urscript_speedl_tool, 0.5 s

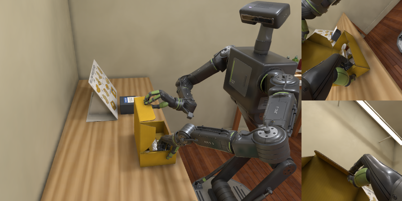R -4 517 937, -93 31 -17, -31 -95 -6, 5, tips 14 36 124, 18 54 126, 4 58 124, -14 56 123, -28 51 108. L 94 707 796, -26 96 -6, 26 1 -97, 11, tips 15 -38 124, 21 -63 125, 4 -65 125, -12 -66 122, -27 -66 109. Base. Camera 1565, 1 47 88, 100 -2 0

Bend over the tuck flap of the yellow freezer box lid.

speedl(in_tool([0.006, 0.042, -0.076, 0.36, 0.03, -0.03]), a=5) # right
rq_move(128) # right
set_thumb([0.001, -0.037, 0.001]) # right
set_index([0.008, 0.039, -0.004]) # right
set_middle([0.000, 0.035, 0.002]) # right
set_ring([0.002, 0.041, -0.003]) # right
set_little([0.002, 0.053, 0.001]) # right
speedl(in_tool([-0.003, 0.001, -0.010, 0.00, 0.00, 0.00]), a=5) # left
rq_move(0) # left
set_thumb([0.000, 0.092, -0.001]) # left
set_index([0.000, -0.076, 0.001]) # left
set_middle([0.000, -0.077, 0.002]) # left
set_ring([0.000, -0.075, -0.001]) # left
set_little([-0.001, -0.068, -0.010]) # left
set_base([0.000, 0.000, 0.000])
